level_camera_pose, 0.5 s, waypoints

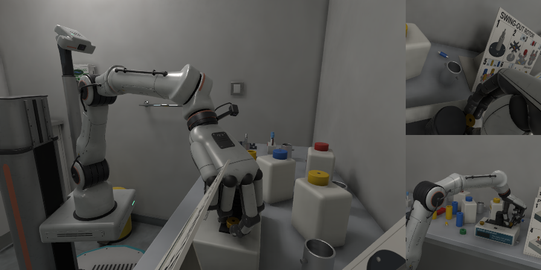R 60 266 384, 0 100 0, 52 0 -86, 20, tips 13 45 176, 35 86 177, 9 88 177, -14 59 82, -31 58 75. Base. Camera 1224, 0 23 97, 100 0 0
R515567346500600500552500414020t500500500i500500500m500500500r500500500l500500500 B500500500

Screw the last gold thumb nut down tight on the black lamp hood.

R515563347500600500553500415037t508493501i499509501m500507501r500499509l501498507
